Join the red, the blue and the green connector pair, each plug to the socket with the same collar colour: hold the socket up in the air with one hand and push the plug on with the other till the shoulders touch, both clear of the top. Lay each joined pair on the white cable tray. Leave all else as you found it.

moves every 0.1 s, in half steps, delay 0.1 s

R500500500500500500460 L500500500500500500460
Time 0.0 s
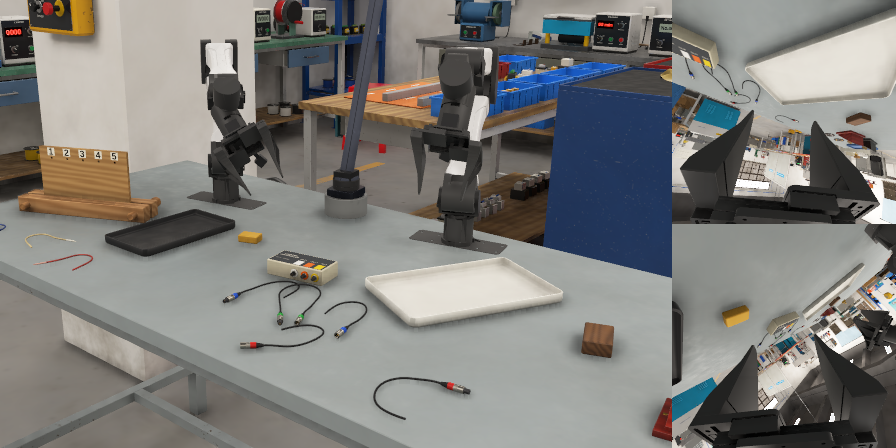C518 R464618665546558432586452518075 L549604604475578442596511474075

R496502502499496504460 L494496484496504499460
R492504505502488511460 L481490459489510495460
R485506505504478519479 L462488427484522492500
R476510504507468529500 L436484396479534489500
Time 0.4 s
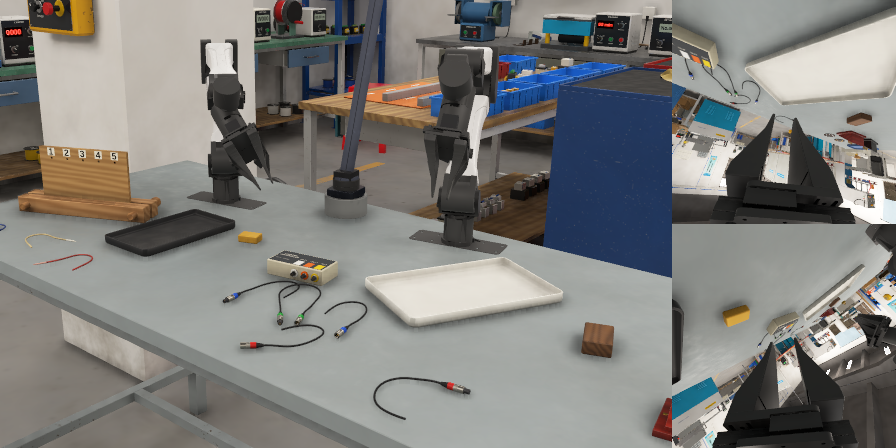C518 R463619665546558433587454519024 L548605603475579443596510473024

R469506496507462533500 L415484378475544486500
R464506493506456538500 L398490367474550485500
R458510492509454542500 L386496368474554485500
R452514493510454543500 L378502372475558484500
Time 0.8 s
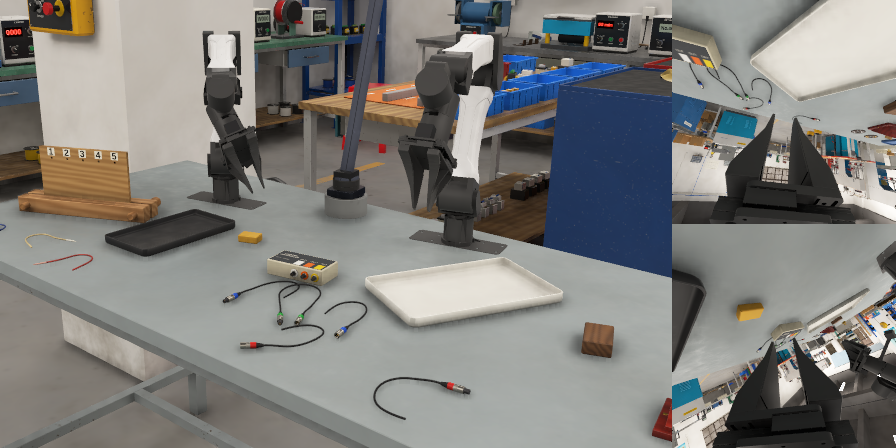C518 R459620663544568442590466529024 L537607590470579447589503454024

R447514494511454545500 L374508375477560485500
R439512494511454545500 L370514377477560485500
R436512492513452546500 L369520383479562484500
R432510491513452546500 L369526390479562484500
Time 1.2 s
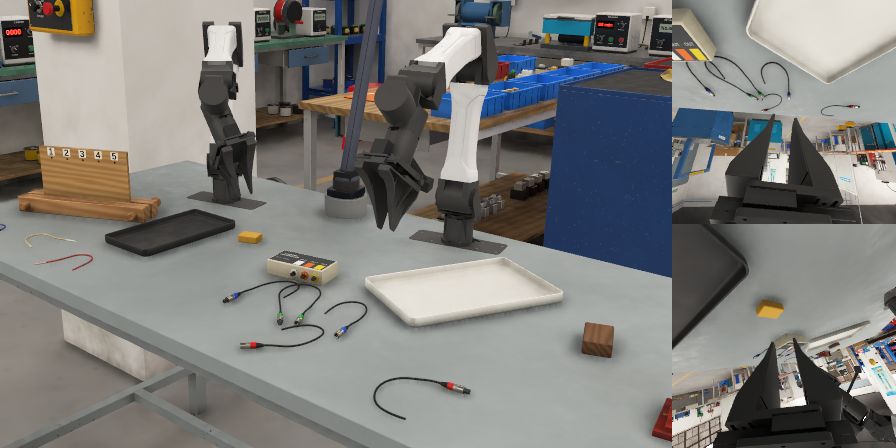C518 R452622660540579453588481544024 L520611573463579451574493433024

R430510490514452548500 L368530395480562482500
R430508490514450548500 L369538398480564482500
R428506489514450548500 L370546399480564482500
R423506486515450546500 L374556401483564482500
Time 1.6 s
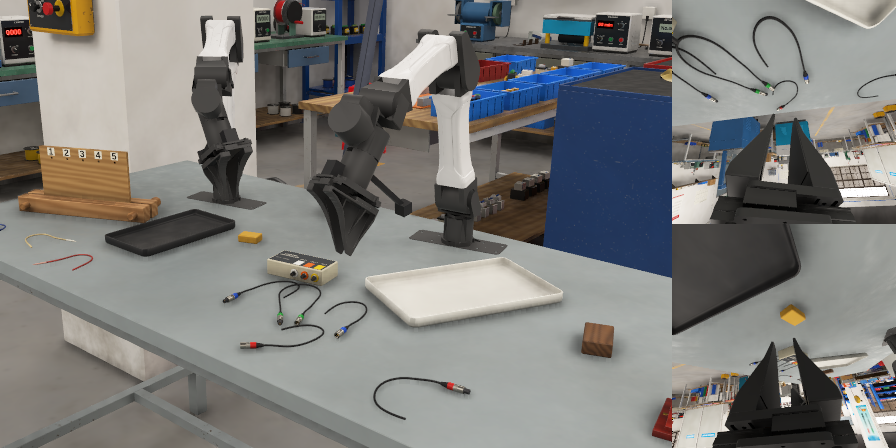C518 R444623657532588466579495561024 L501616558457579457552482416024

R420506484517450547500 L377564407484564480500
R420506479518450545500 L377570410487564480500
R425504480518452543500 L383572423487562480500
R430502478515454539500 L394574436488556482500
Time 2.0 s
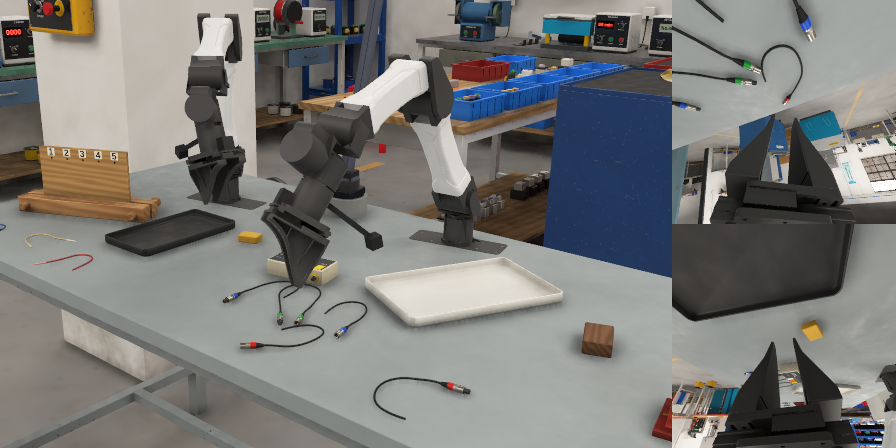C518 R435624654520595477565505576024 L483624541452579461527471408024

R443502482513464532500 L415566454491546485500
R458500484511472524500 L437556468493534488500
R472500489 L459540483495524492500
hold
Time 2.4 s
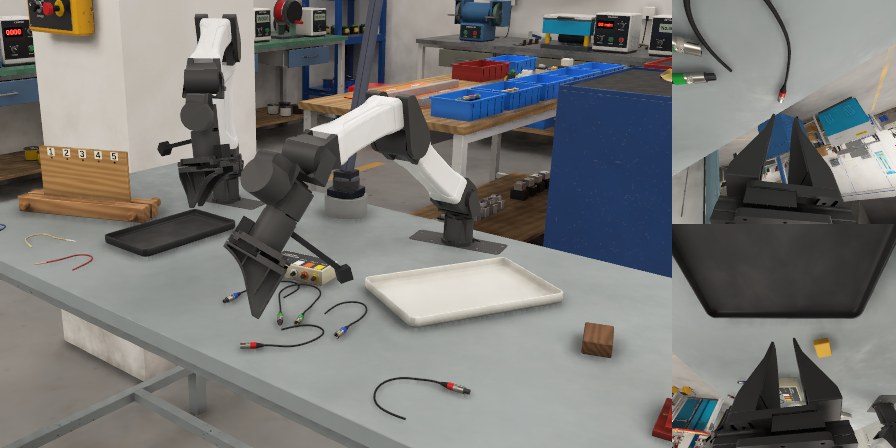C518 R428625651510598485552508585024 L469631532449578465507463407024

R486498496503494507500
hold
hold
R493498496
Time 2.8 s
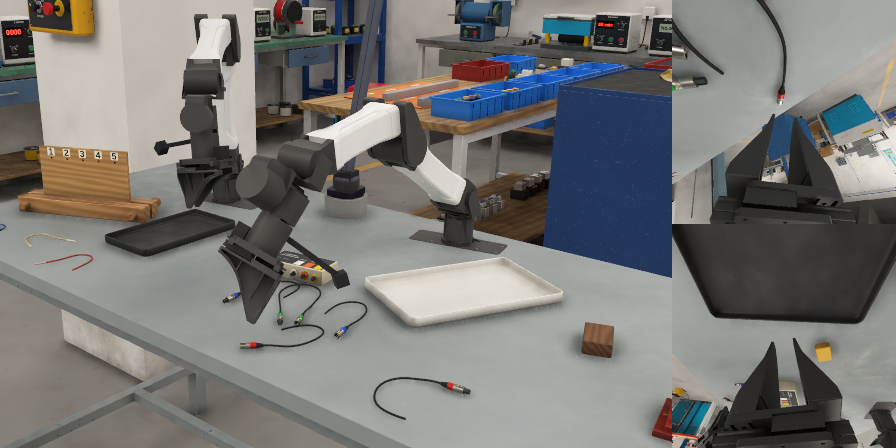C518 R427625651508599486549508587024 L469632531449579466504462408024

hold
L490514505508504503500
L488514504512504510500
L485518497516504520500
L487526491519504526500
L494544487521502526500
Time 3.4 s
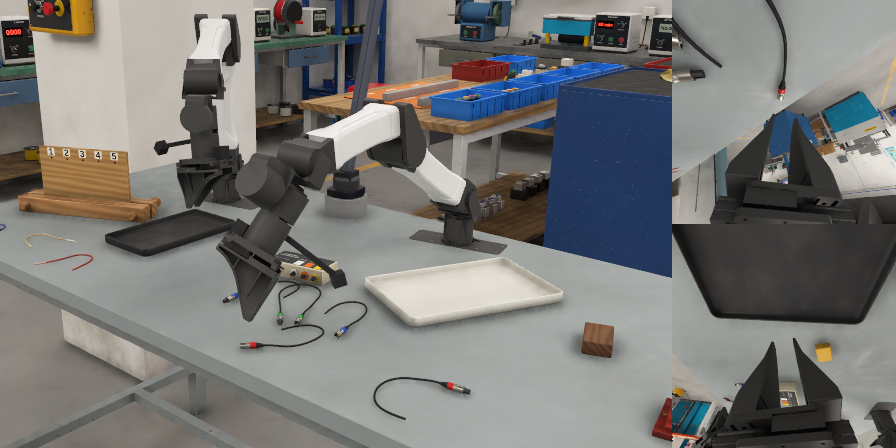C518 R427625651508599486549509587024 L467631531446578468503464407024

L505564484520498520500
L513578492520498513500
L512582503
L507572512515500503500
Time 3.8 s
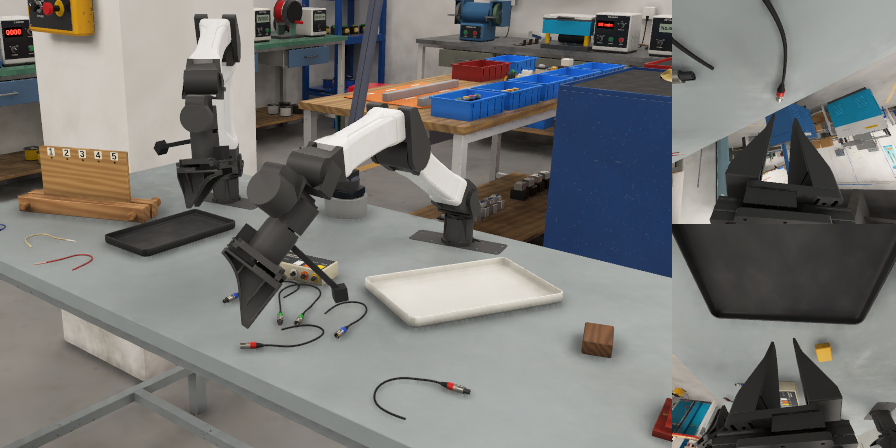C518 R427625651508599486549509587024 L468634529438574473507470405024

L501556510
hold
hold
hold
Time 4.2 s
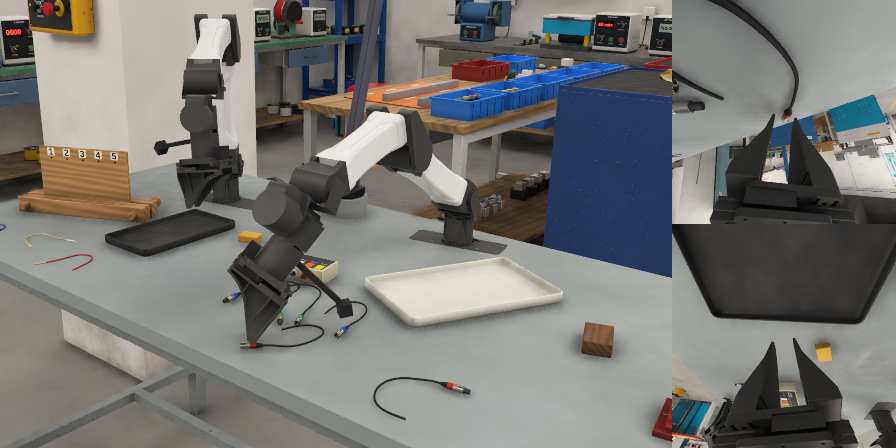C518 R427625651508599486549509587024 L469640530438575476507475404024

hold
L501530503
L503532499504500498500
L506534494501498496491
L507536493
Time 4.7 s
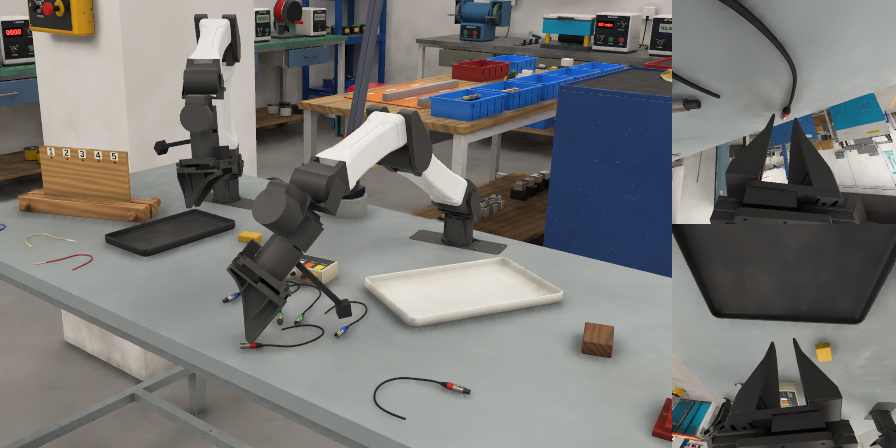C518 R427625651508599486549509587024 L469639530437574476507474404024

L507540493499500494500
L508544495
L509548497502500494496
L510554499503500492500
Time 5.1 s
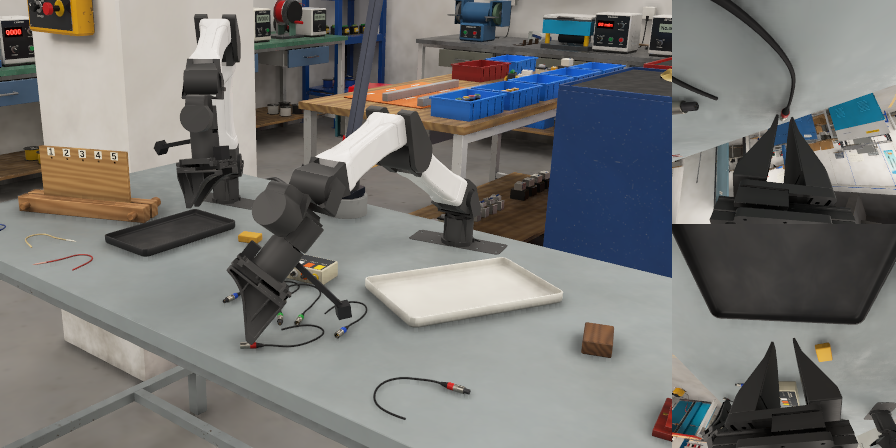C518 R427625651508599486549509587024 L469640529437574475507473404015

L512554500
L512554500505500492500
L512558500505500492489
hold
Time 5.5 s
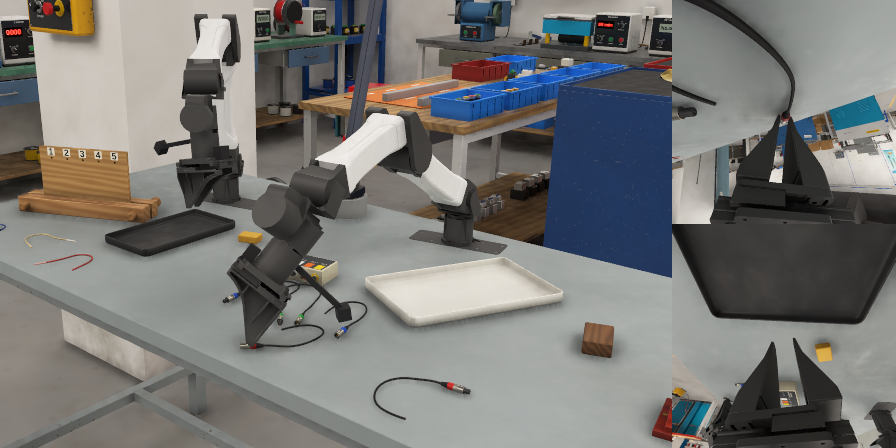C518 R427625651508599486549509587024 L469641529438574475507473404011

L512552503
L510528507
L508498513508500491500
L496466528508502491500
L479434546507504493500
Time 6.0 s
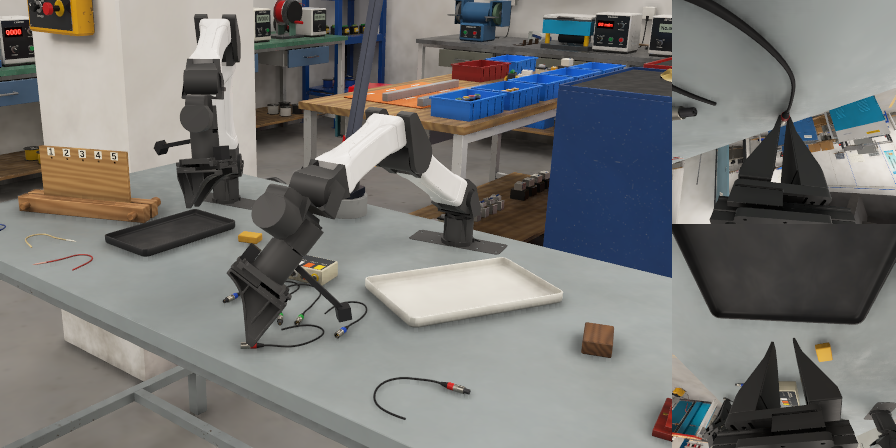C518 R427625651508599486549509587024 L469641530438575475506474404009

L460420576505510496500
L438420610504516498500
L425424640506522499500
L420420651502526501500
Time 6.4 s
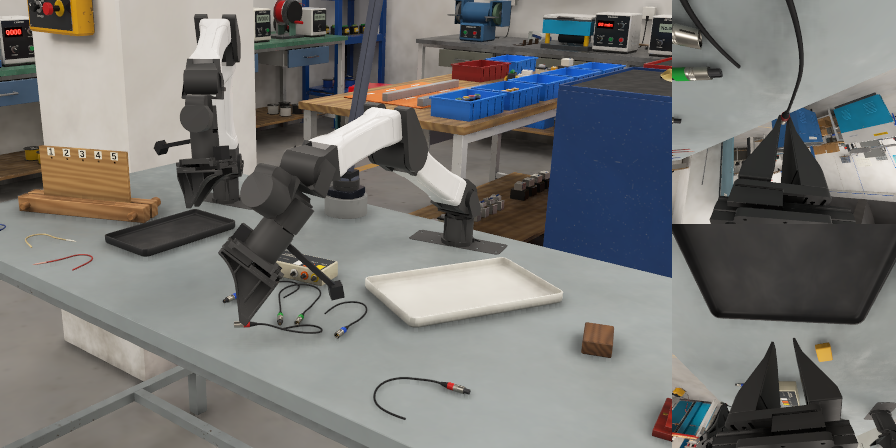C518 R427625650508599486549509587024 L464633538439577480501476403009

L417424646498530506500
L419434638496532509500
L420452637495532511500
L419464638495534511500
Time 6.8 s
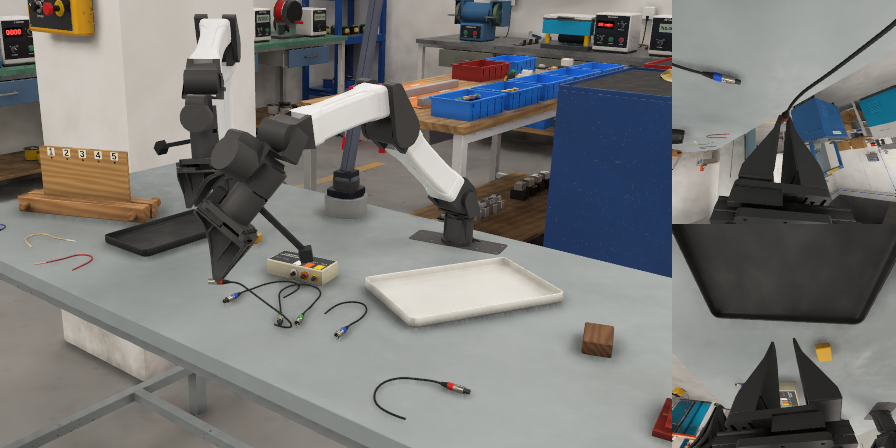C518 R427625650508599486549509587024 L451625560436576490486476404009

L418472640495534511500
L418474637494534513500
L422478631493534514500
L432484623493532514500
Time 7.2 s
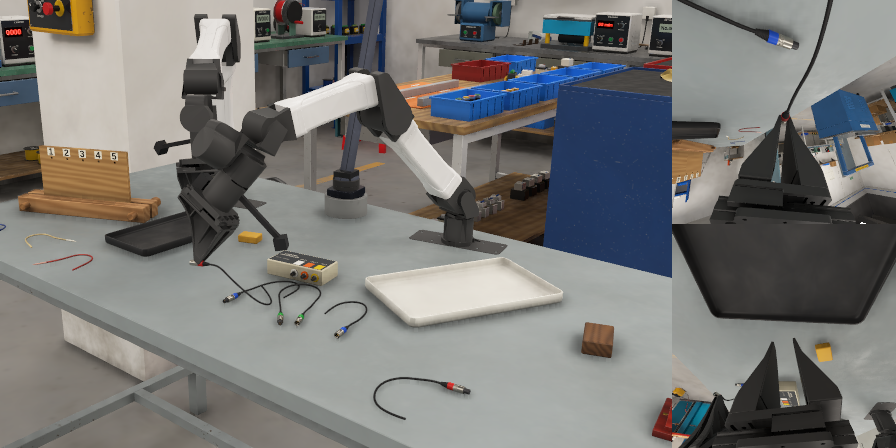C518 R427625650507599486549509587024 L440626581435576501471476407009

L439490611493528514500
L446496601493526514500
L453500591495522516500
L457508580495520516500
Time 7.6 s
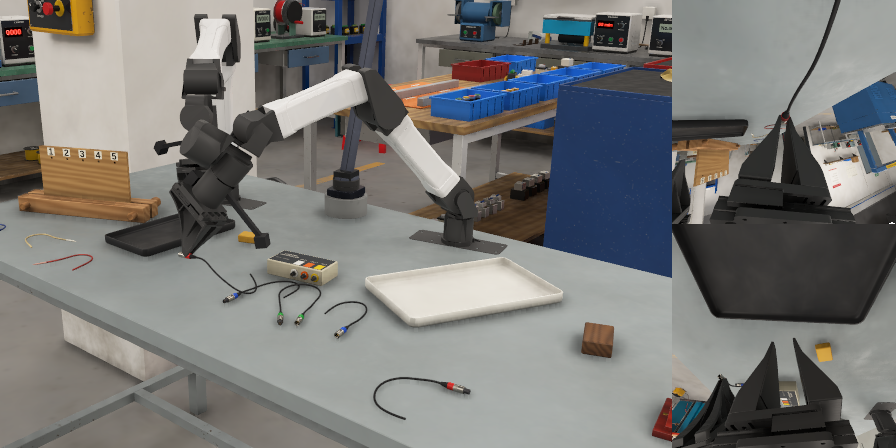C518 R427625650507599486549509587024 L433630598434575510459475412009

L467530562496516509500
L473550545498514506500
L481556528499510504500
L491564518
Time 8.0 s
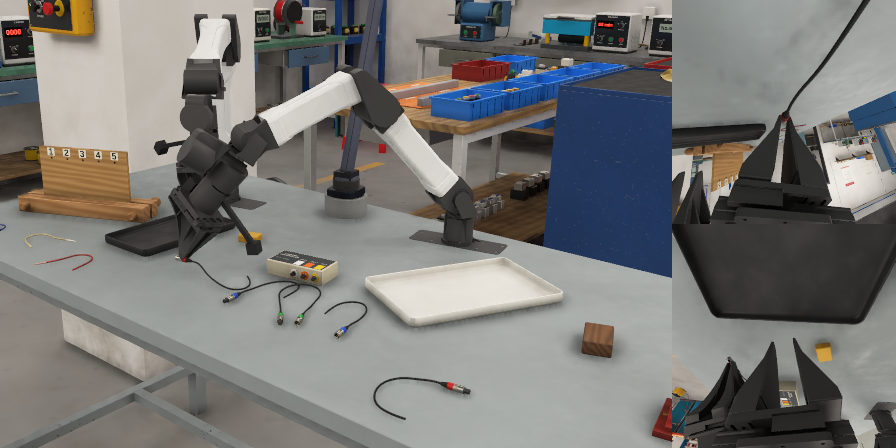C518 R427625650507599486549509587024 L429635608434574514453474415009

L502570516501506498500
L508568517502504494500
L506552516
hold
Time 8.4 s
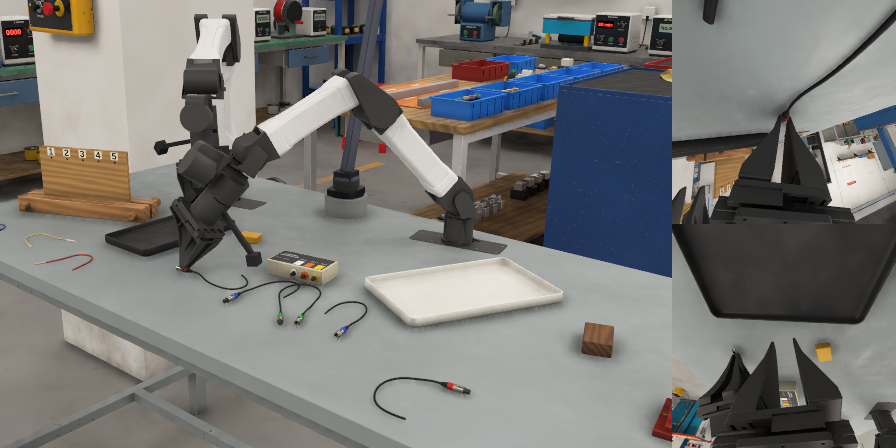C518 R427625650507599486549509587024 L430641609434574514453474416009

L501534513
hold
hold
L500500500500500500500
hold
hold
hold
L500500500
hold
hold
hold
L499500502500500500510
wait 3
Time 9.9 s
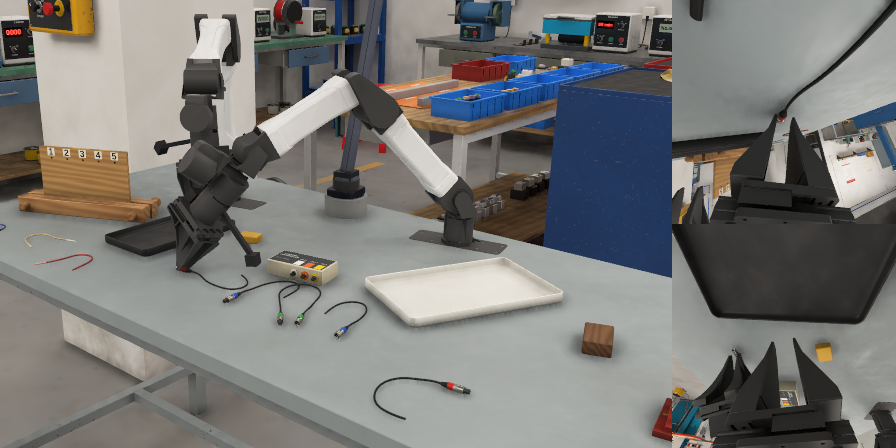C518 R427625650507599486549509587024 L429640608433573513453473416019

L506502506502502497500
R498500489 L513492506502504494500
R500502481502500501500 L525478502499504490500
R504504469503500499500 L547450483494504487500
R506504458 L571422458489500483505
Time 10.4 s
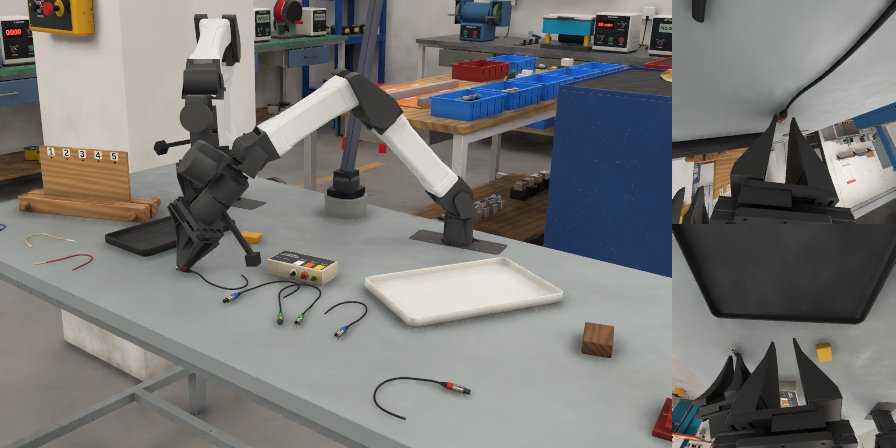C518 R427625650508599486549508587024 L430640608434574514453473416019

R507504452504502498500 L593408427483498482500
R510504449 L606400392478494483500
R512506453505502496500 L611406370472492484500
R512508456 L617426364472492481500
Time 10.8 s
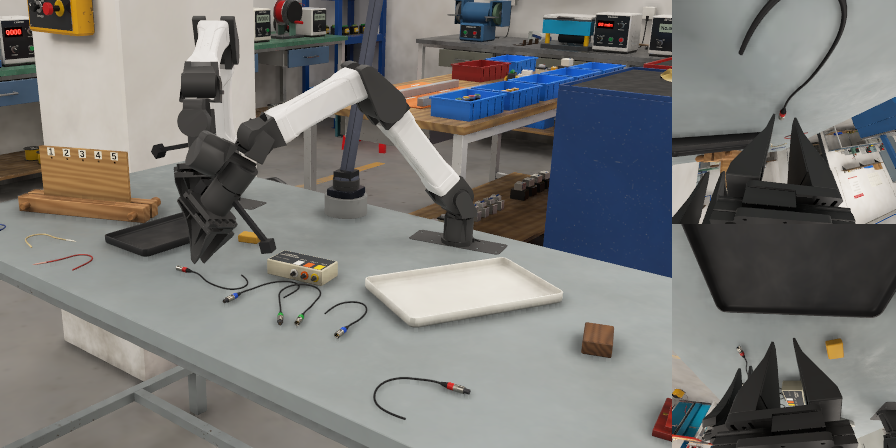C518 R427626644508599487549508587024 L439634602440579511451475417024

R513510458 L626452372473494475500
R512510460508500495500 L632470378474496474500
R512510460 L630476382474496474500
R512510460 L628474381473496475500
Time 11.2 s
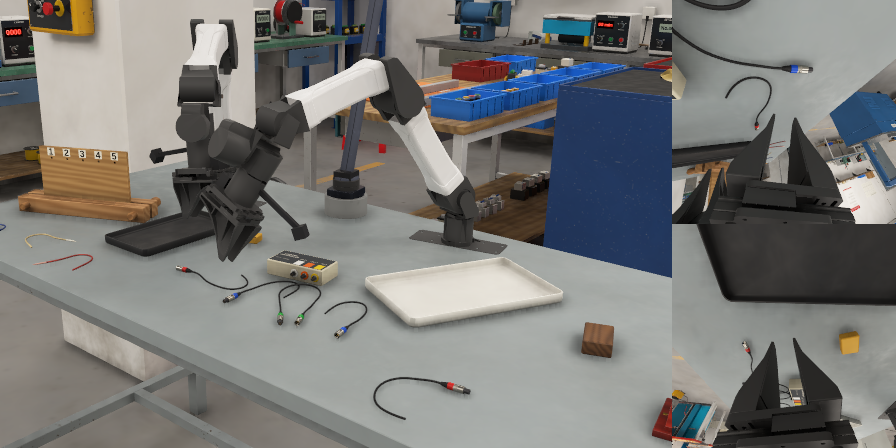C518 R428627637508599488549507587024 L456628582447585499454470417024

R511512462 L628482378474496474500
R511512464 L629492379477498473500
R511512464507502497500 L629496379478498471500
R510510466 L626496377478498471500
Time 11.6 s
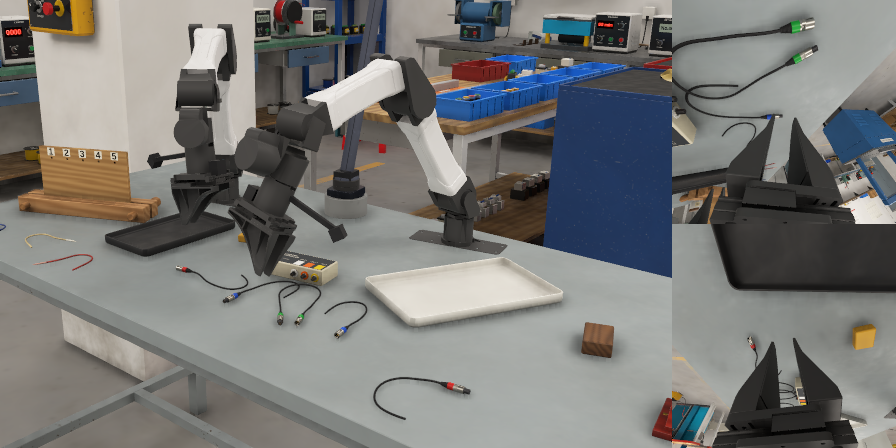C518 R429627630509599489548506587024 L473628565458590488454467417024

R510510466 L622496379478498471500
R511510469 L621502381481498471500
R512510467 L625512386482498469500
R511512464507500497500 L629516386485498469500
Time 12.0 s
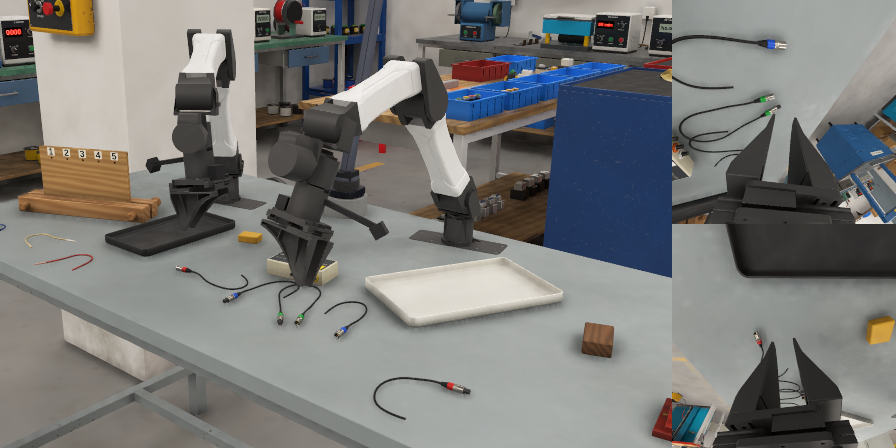C518 R429628625509599489549505587024 L491625547468592477454463419024

R511514464 L633514384483496467500
R510516466 L634510379482496469500
R510518471508500495500 L632508378481496471500
R511518472 L633510381480496472500
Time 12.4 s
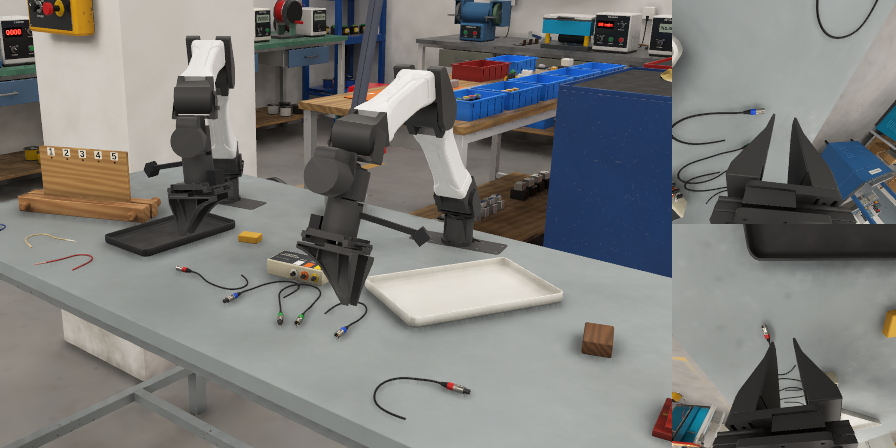C518 R430629618509599489549505587024 L509626530480593468453462420024

R512520470 L630516384478496471500
R512520470 L627520387478496471500
R513520473 L619518391479496474500
R514520475 L606514397479496477500
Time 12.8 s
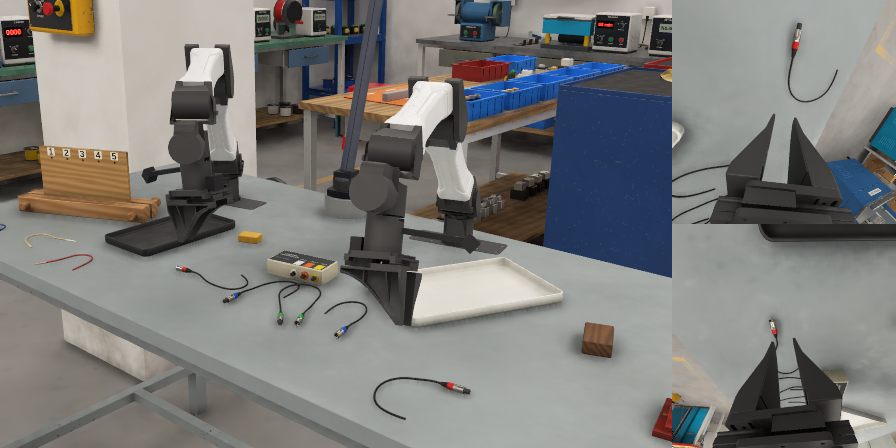C518 R430630613510599490549504587024 L529627515492591459453461421024

R513518480504502498500 L587508414482496484500
R512516486 L565504433
R509514494 L538502456491500492500
L519504472
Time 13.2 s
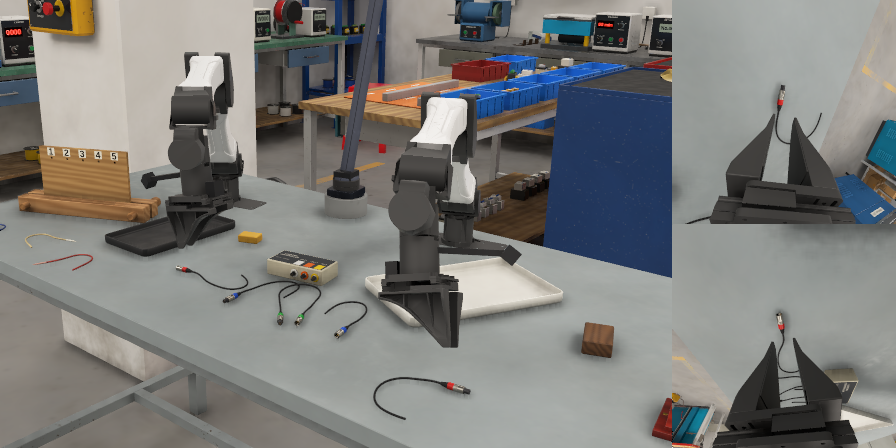C518 R431631609510599490549504587024 L543629503501588452452458423024

R507512500
hold
hold
R507512497501500498500 L501514491
R502508482489502502500 L499522494502498497500
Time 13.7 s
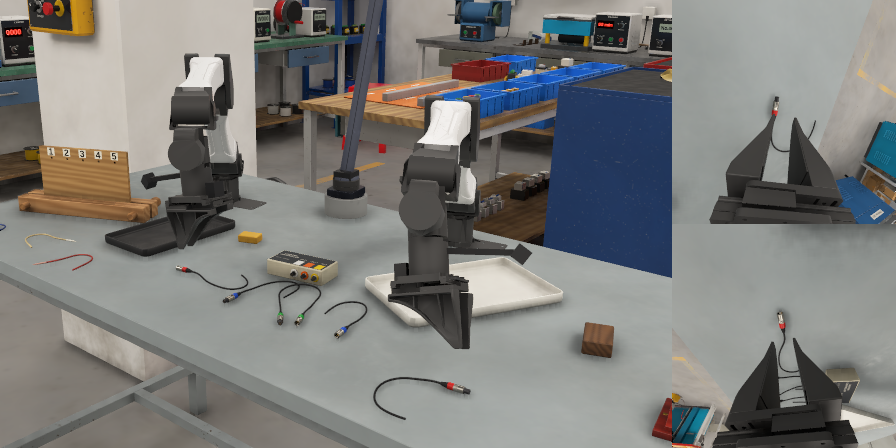C518 R431631608510599490549504587024 L545628500502587451452457424024

R497504465474504507500 L494534498506496494500
R495510461463506509500 L488550497509496494500
R494506465456508512500 L483566496510494495500
R497502472456506512500 L479574496
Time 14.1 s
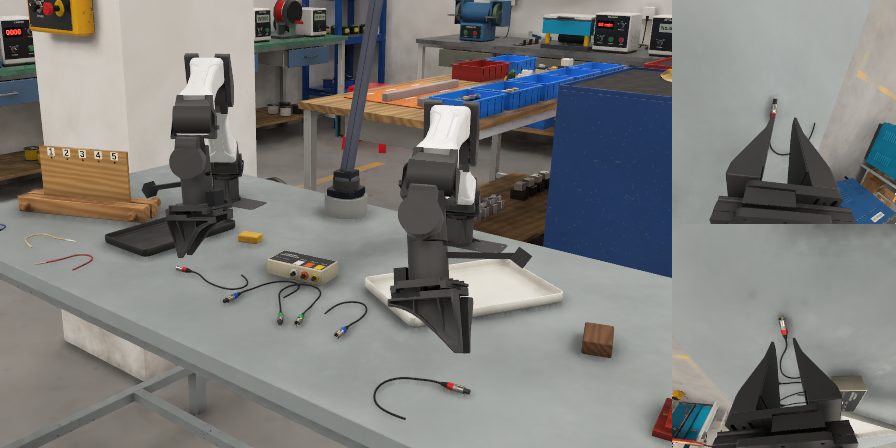C518 R430637608508599486550508587024 L544629499503587450452458423024

R500502474462506511500 L477576495507496497500
R501506479471504507500 L484572502508498495500
R502512489482504505500 L495566508508498495500
R500506493 L498550506
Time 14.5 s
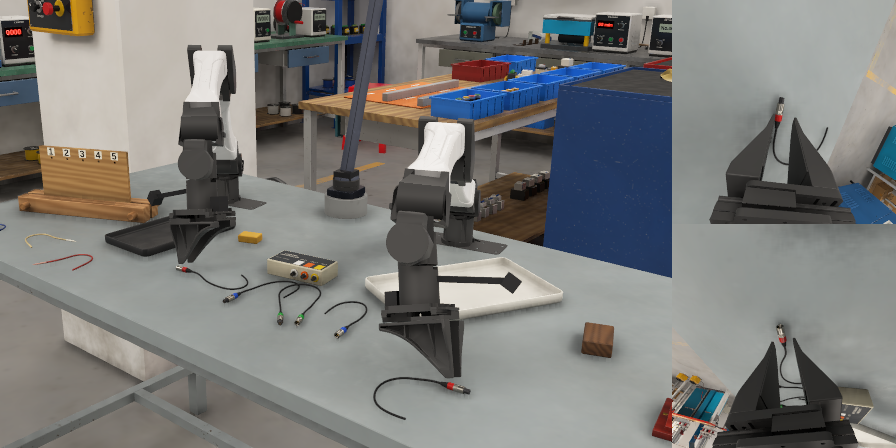C518 R430640608504597475550520584024 L542638498504589454452462421024

hold
L498534506504498498500
hold
hold
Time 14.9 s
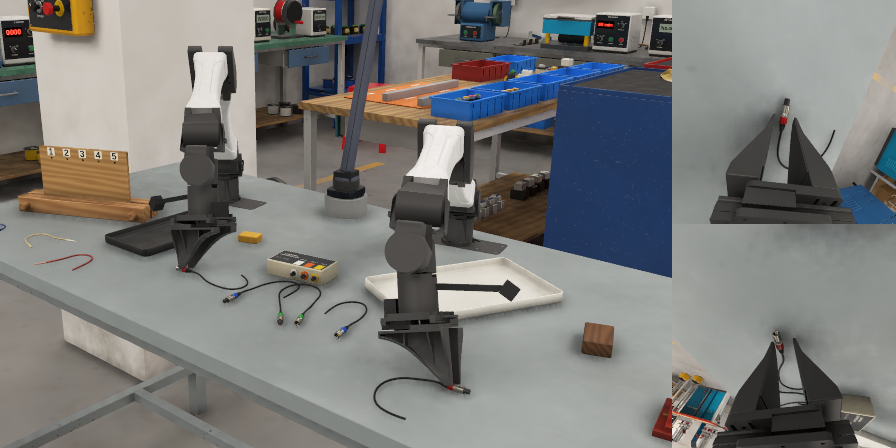C518 R430642609503597474551521584024 L542641499505589455452463421024

R499494480491500503500 L497514501501500498500
R496504473491498503491 L498508499501502498491
R496514473 L498514499502504497500
R496524481496496502500 L497522501504504498500
R498530489501496503500 L498530503505504496500
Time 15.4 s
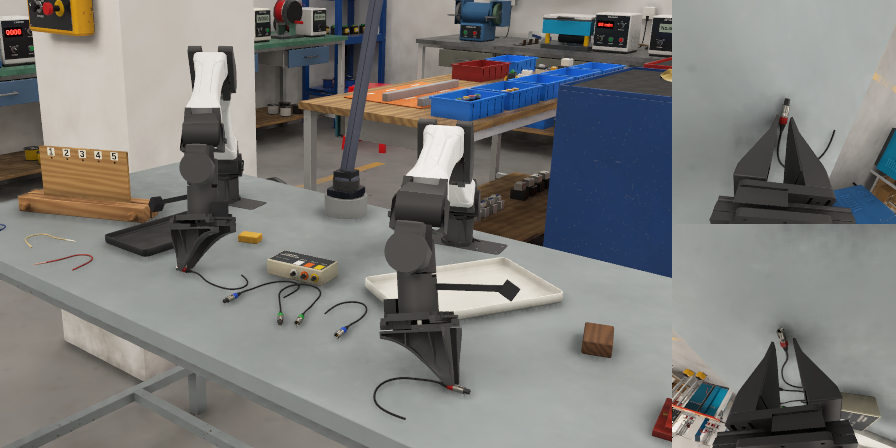C518 R430642607503596471550523583024 L542641499505589455451463421015

R498538496505496503500 L498538503507504497497
R497540501508498503496 L498544506508504495500
R496542502508498503500 L499552509509504497500
R496544502 L499552509509502497500
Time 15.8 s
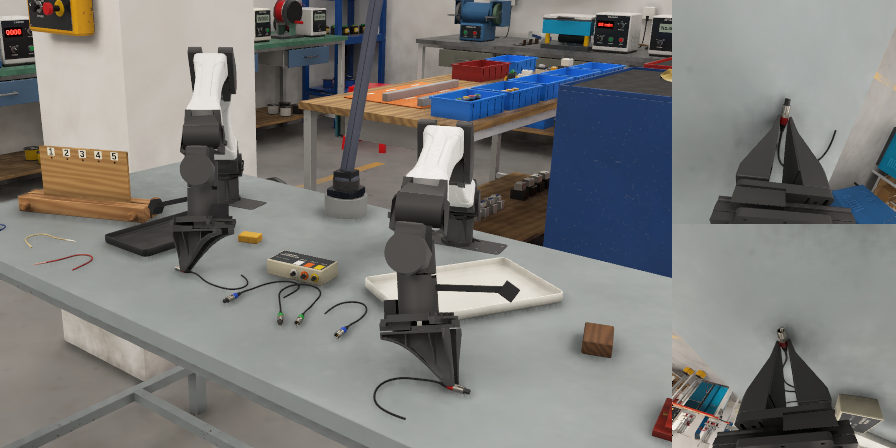C518 R430643606503596471550524583011 L542641499505589455451463421012

R497546501508498503489 L499552509509502497488
hold
R496540502 L499546509
R497518505508496503500 L499520516510500499500
